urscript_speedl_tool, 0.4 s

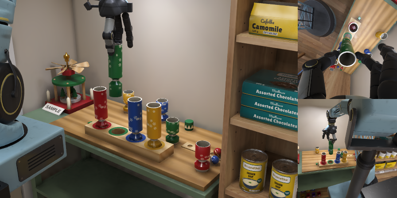R -124 348 1338, -2 100 -7, 23 8 97, 43, tips 0 -35 176, 30 94 176, 0 32 178, -30 95 176. Camera 717, 0 38 93, 100 1 0

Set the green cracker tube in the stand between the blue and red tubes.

speedl(in_tool([-0.011, 0.015, 0.244, 0.05, -0.01, -0.08]), a=5)
rq_move(208)
set_thumb([0.000, 0.000, 0.000])
set_index([0.000, 0.000, 0.000])
set_middle([0.000, 0.000, 0.000])
set_ring([0.000, 0.000, 0.000])
